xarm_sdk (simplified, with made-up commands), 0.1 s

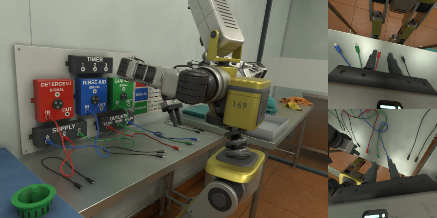R 298 -307 278, 13 34 -93, 41 -87 -26, 30. L 259 -89 136, -50 6 -86, 9 100 1, 30. Base. Camera -264 831 460, 54 -81 -24, -82 -57 8
right.set_servo_cartesian([297.6, -306.8, 278.4, -164.4, -14.5, 21.4])
right.set_gripper_position(234)
left.set_servo_cartesian([259.2, -88.8, 136.4, 179.4, -30.3, 174.9])
left.set_gripper_position(233)
base.move(0.0, 0.0, 0.0)

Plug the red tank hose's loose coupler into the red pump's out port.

left.set_servo_cartesian([259.6, -91.8, 80.4, 179.9, -30.1, 175.7])
